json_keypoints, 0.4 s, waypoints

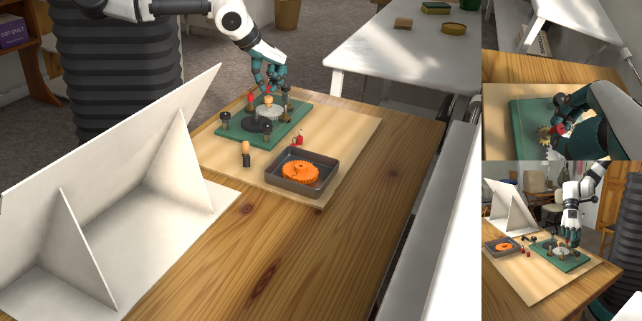R 409 -370 72, 0 0 -100, 95 31 0, 6, tips 14 36 123, 24 58 125, 6 58 125, -10 43 56, -22 42 51. Base. Camera 305 -1421 550, 3 83 -56, 100 -3 1
{"arm": {"points": [409.3, -369.7, 192.1, 396.7, -373.8, 72.1, 421.8, -365.6, 72.1], "thumb": [14.4, 36.2, 123.3], "index": [24.0, 57.6, 124.5], "middle": [6.0, 57.5, 125.0], "ring": [-10.0, 43.0, 55.6], "little": [-21.8, 41.8, 50.7]}, "base": [0.0, 0.0, 0.000]}

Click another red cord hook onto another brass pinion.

{"arm": {"points": [409.2, -369.6, 184.3, 399.6, -372.5, 64.3, 418.6, -366.4, 64.3], "thumb": [14.4, 48.6, 118.8], "index": [22.7, 51.6, 122.3], "middle": [5.8, 50.9, 122.3], "ring": [-10.2, 42.5, 55.9], "little": [-21.3, 41.6, 51.0]}, "base": [0.1, -0.1, 0.000]}
